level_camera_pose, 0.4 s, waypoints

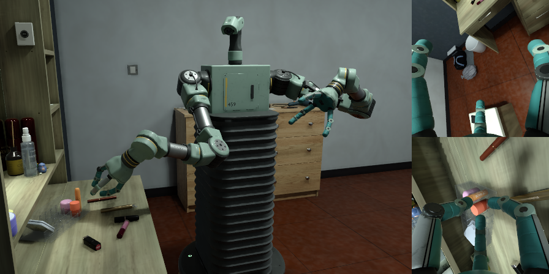R -364 406 1051, -74 67 11, 48 63 -61, 27, tips 0 -22 147, 19 11 147, -19 11 147. L 345 187 1140, -71 55 -45, -35 27 90, 142, tips 0 82 147, 71 -41 147, -71 -41 147. Camera 488, 0 21 98, 100 1 0
R409602513426567511548563439027t500500500i500500500m500500500 L586547535429555455465527590142t500500500i500500500m500500500

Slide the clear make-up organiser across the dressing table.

R404607514426567511548563439028t500499500 L586547535429555455465527589142
